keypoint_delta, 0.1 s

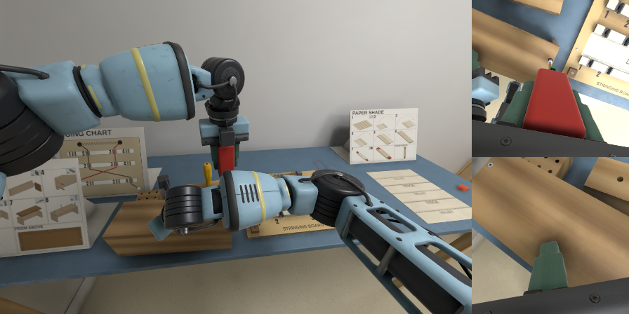R -196 415 271, -47 80 38, 63 -1 78, 0. L -29 256 343, 0 100 0, 97 0 24, 42. Base. Camera 549, 0 57 82, 100 0 0

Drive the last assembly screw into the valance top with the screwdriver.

R497515503505505495505506495 L499515503490500497509500503 B500500500
